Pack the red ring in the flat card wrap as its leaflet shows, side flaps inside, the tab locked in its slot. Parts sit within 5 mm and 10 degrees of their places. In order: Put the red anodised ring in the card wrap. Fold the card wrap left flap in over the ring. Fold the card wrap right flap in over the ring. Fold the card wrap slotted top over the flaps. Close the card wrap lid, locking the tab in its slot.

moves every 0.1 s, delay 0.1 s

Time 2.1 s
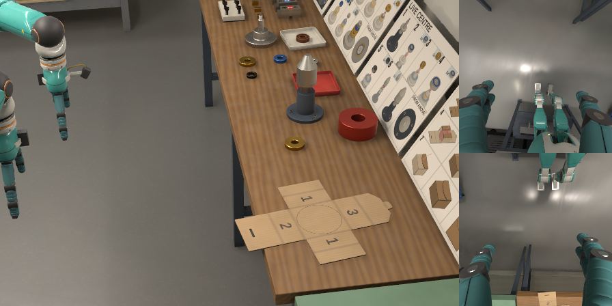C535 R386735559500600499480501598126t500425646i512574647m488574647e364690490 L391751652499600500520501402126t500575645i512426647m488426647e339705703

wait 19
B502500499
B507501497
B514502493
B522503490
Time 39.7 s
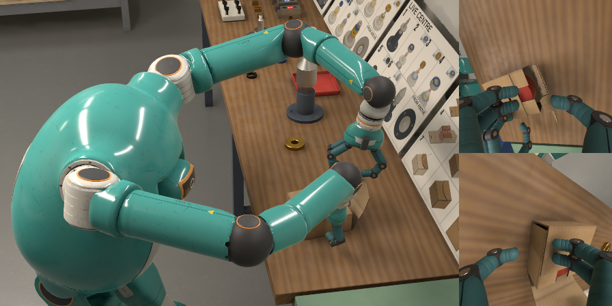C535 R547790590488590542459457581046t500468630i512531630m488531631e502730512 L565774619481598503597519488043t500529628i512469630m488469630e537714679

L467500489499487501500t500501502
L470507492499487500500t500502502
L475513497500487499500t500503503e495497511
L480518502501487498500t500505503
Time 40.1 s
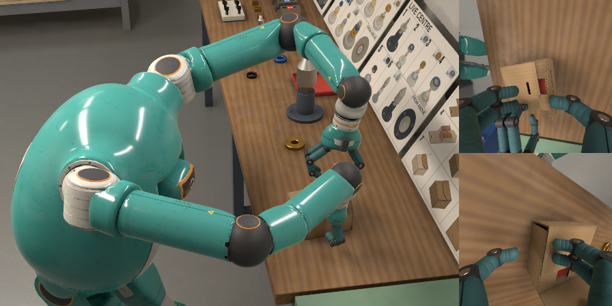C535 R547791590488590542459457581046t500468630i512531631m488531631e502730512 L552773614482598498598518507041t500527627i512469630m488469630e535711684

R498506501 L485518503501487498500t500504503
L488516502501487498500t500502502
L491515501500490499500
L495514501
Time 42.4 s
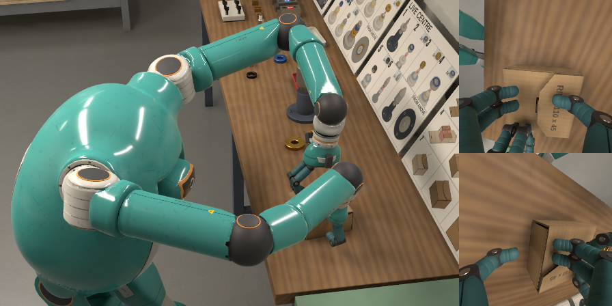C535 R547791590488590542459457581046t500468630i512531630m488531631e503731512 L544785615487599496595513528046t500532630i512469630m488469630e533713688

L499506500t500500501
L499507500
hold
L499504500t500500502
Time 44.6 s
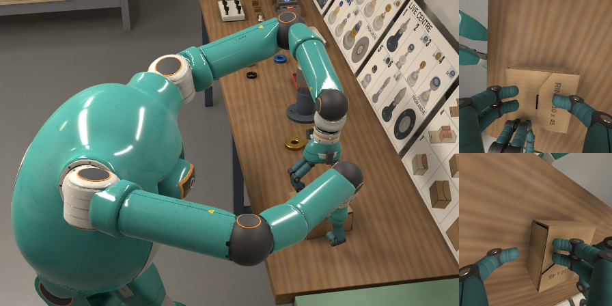C535 R547789590488590541459457581049t500467631i512533635m488533633e503730512 L545781615487599496595514528049t500533631i512467633m488467633e533712689

R494467473t500489509i500508504m500506505 L481468519m500495506
R493470466m500506502 L476472525i500495503m500495503
R493474465t500499500i500502499m500504502 L475475526
R494478467i500500499 L477478525
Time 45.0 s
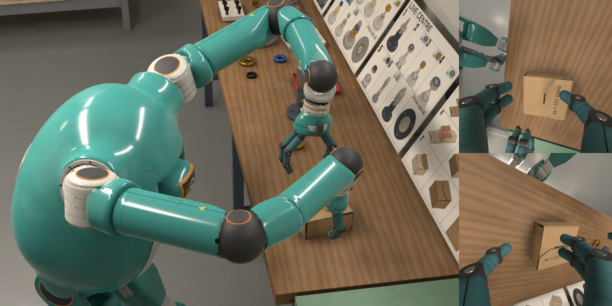C535 R545775580489591541459458581077t500452646i512548647m488545645e498722504 L537766623488599496595513528076t500548645i512455645m488455646e526705697

R495482472t500499500e487489482 L480481521t500501500
R497490484 L489489512e488492510
R499497494 L496497504e495495504
hold
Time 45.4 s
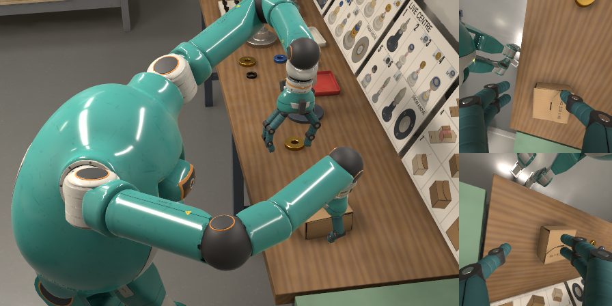C535 R543767569489591541459458581079t500451645i512548647m488548647e493718496 L529758631487599496595513528080t500549645i512452647m488452647e518702706

hold
hold
hold
L500500500
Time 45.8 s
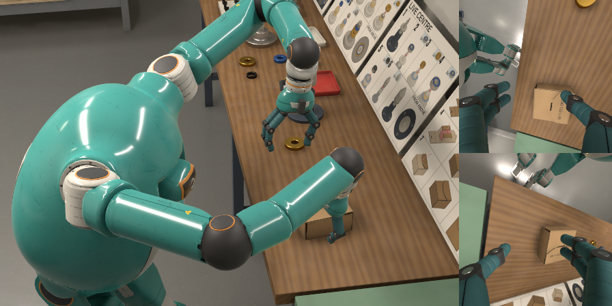C535 R543767568489591541459458581079t500451645i512548647m488548647e493717496 L529758631487599496595514528080t500549645i512452647m488452647e518702706

R500500500
hold
hold
hold
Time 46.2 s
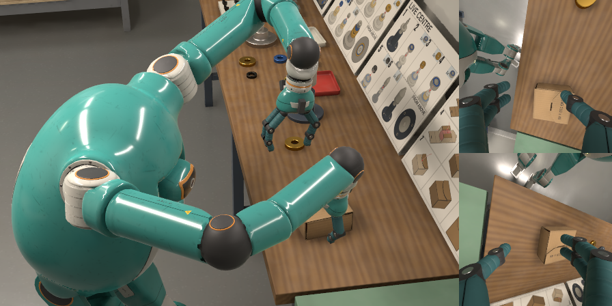C535 R543767568489591541459458581079t500451645i512548647m488548647e493717496 L529758631487599496595514528080t500549645i512452647m488452647e518702706

hold
hold
hold
hold
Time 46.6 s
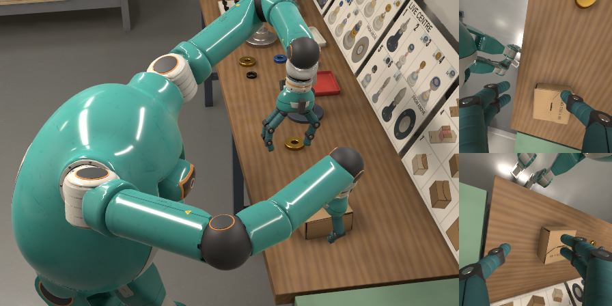C535 R543767568489591541459458581079t500451645i512548647m488548647e493717496 L529758631487599496595514528080t500549645i512452647m488452647e518702706

done
